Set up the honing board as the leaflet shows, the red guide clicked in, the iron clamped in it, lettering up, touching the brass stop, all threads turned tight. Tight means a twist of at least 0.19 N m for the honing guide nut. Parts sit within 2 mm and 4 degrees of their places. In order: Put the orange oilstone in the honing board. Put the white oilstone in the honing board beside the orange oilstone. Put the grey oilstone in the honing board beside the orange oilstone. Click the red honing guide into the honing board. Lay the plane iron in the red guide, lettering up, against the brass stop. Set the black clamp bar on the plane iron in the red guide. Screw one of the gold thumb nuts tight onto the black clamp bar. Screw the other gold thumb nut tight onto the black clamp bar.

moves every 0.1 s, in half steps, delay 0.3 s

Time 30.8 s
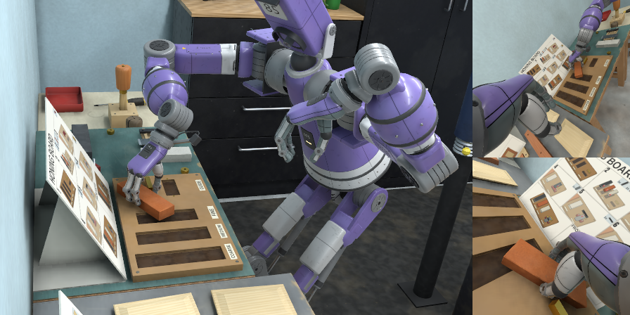C527 R464694574500600500432500427044t516517624i524576625m506576625r490540562e461632665 L549620503500600500596500473030t515476624i521431626m504431625r488430622e615626515

R523462463498462499500e501474484
R529480454498460499500m499484495r500501498e501488477
R534494451499460497500e504500466
R533492448498458499500e506498460
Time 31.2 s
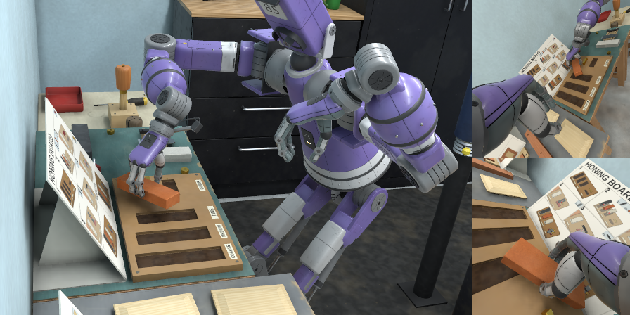C527 R467685570500600499446500416044t516517624i524576625m507576626r490540559e461626664 L549620503500600500596500473030t515476624i521431626m504431625r488430622e615626515

R533494448498460499500r500501499e507498458
R532498449498460499500e508502457
R532496449498460499500e510502454
R532496449498460499500r500501499
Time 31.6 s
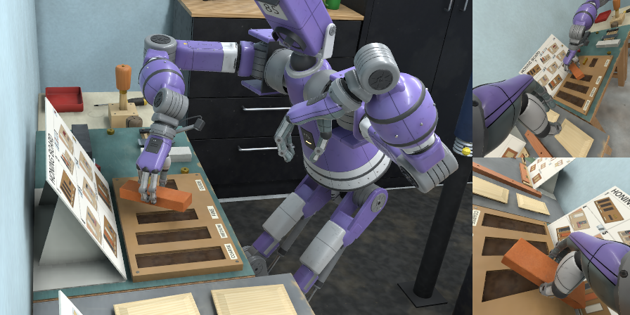C527 R474685559502600500473500404044t516517624i524576625m506576626r490541557e462626656 L549620503500600500596500473030t515476624i521431626m504431625r488430622e615626515

R533496448499460497500
R534500451499460497500
R529512457500460500500
R521526466500462500500
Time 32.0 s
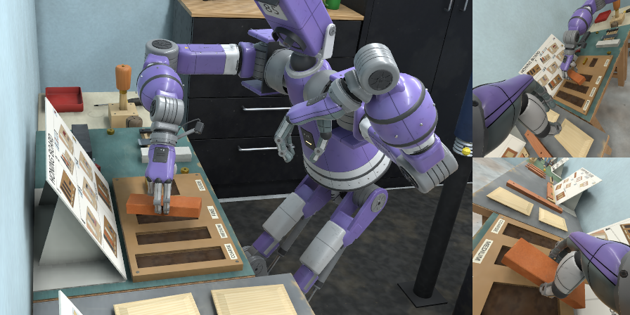C527 R481684549503600500501500400044t516517624i524576625m506576626r490543556e465628646 L549620503500600500596500473030t515476624i521431626m504431625r488430622e615626515

R515534479500472500500
R507532490498486499500
R502518497
hold
